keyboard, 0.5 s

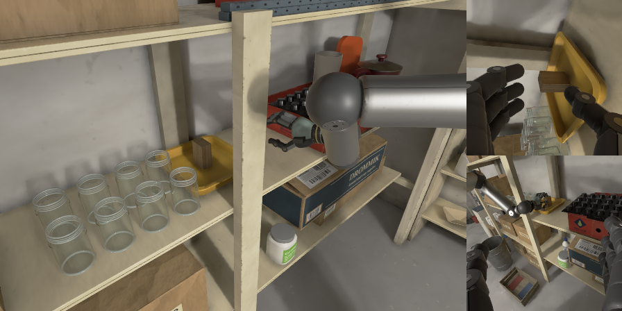R 848 216 819, -98 17 7, 9 13 99, 126, tips 0 -75 145, 23 74 147, 0 74 147, -23 74 147. L 117 430 854, -80 24 55, 24 97 -8, 46, tips 0 32 145, 23 -31 147, 0 -31 146, -23 -31 147. Camera 1568, 0 52 86, 100 1 0

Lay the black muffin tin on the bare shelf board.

R> s1 L> d10 r10 w7 k10 e12 j7
